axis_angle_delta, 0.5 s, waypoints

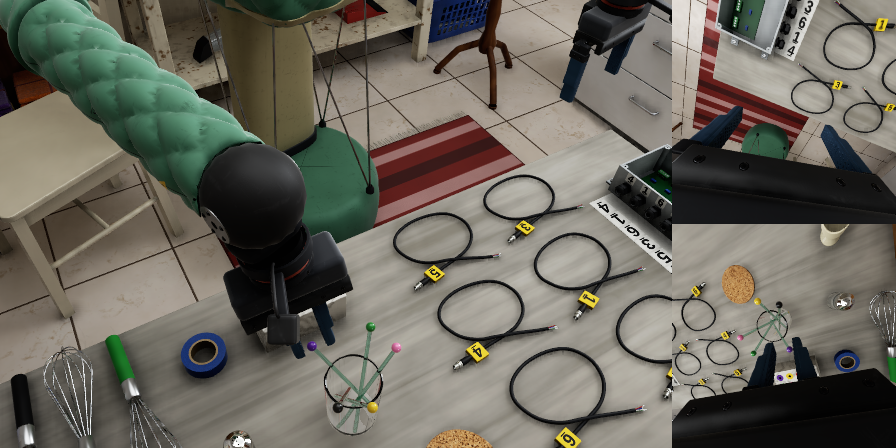R 937 -642 193, 18 12 -98, -29 -94 -17, 24. L 852 -19 214, 0 0 -100, 0 -100 0, 110. Camera 1211 -829 739, -52 42 -74, 63 78 0

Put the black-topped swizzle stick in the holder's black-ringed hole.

right position: 5.0 -1.9 -1.5; rotation: 0.66 0.66 -0.36 7.1
left position: 0.0 0.0 0.0
